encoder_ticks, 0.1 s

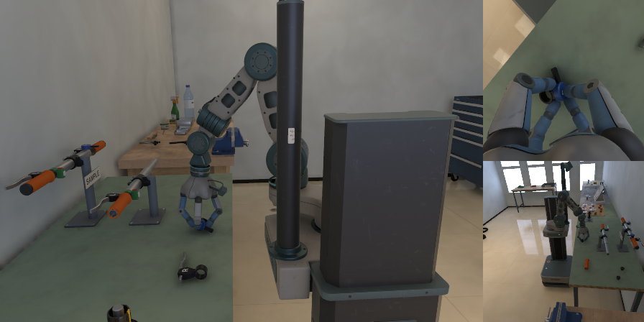R joints -48 -27 6 140 0 28 -17, 241 394 27, 2 10 -99, -3 99 10, 27, tips 0 -32 157, 13 0 154, 0 14 155, -21 0 152. Torso joints 588. Base. Camera -796 296 496, 97 -4 -26, -5 -100 -2
1501,1742,2121,3643,2043,2363,1858,27,0,-32,157,13,0,154,0,14,155,-21,0,152,588,0,0,2048

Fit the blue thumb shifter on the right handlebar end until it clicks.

1501,1742,2118,3643,2043,2365,1859,12,0,4,137,-25,0,122,0,-25,122,5,0,136,588,0,0,2048
